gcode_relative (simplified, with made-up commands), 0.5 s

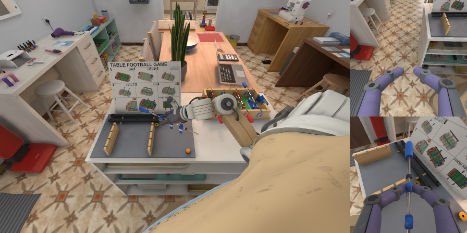R 444 -282 159, 73 25 -64, 32 -95 0, 5, tips 0 -11 145, 0 11 146. L 407 382 208, 63 -44 -64, -57 -82 0, 17, tips 0 17 146, 0 -17 146. Base. Head -40 48. Camera 78 -50 647, 51 -43 -74, -64 -77 0

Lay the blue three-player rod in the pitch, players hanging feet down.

T1 G91 G1 X-19.0 Y-121.2 Z2.5 A-0.4 B0.0 C-15.0 S0.0
T2 G91 G1 X0.0 Y0.0 Z0.0 A0.0 B0.0 C0.0 S17.4
